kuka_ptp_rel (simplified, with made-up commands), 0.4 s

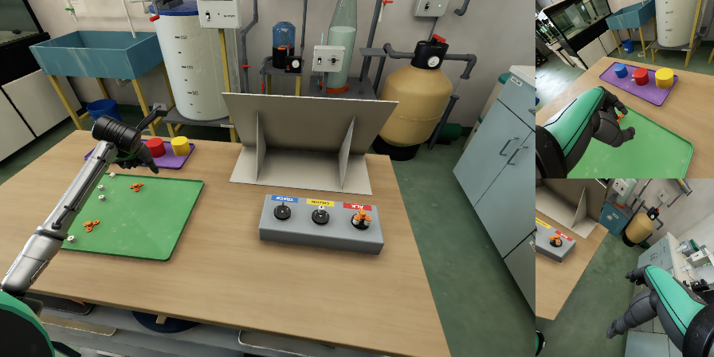R joints 36 112 -26 137 85 -54 43, 381 -321 257, -1 0 -100, 100 0 -1, 96, tips 15 -12 123, 21 106 124, 4 106 125, -13 107 122, -28 104 102. L joints 16 39 5 97 10 -81 69, 527 496 97, 28 -8 -96, -41 -91 -5, 16, tips 15 -25 124, 15 -69 126, 7 -44 74, -10 -40 66, -21 -39 60. Torso joints 327. Base. Head 17 39. Camera 103 25 531, 71 23 -67, 30 -96 -1

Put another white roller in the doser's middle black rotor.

R: PTP_REL {A1 -0.08, A2 -0.03, A3 -0.08, A4 0.01, A5 -0.15, A6 0.07, A7 0.06}
L: PTP_REL {A1 5.72, A2 0.08, A3 2.02, A4 -15.52, A5 -6.17, A6 5.47, A7 8.10}
L: GRIP(16.0)
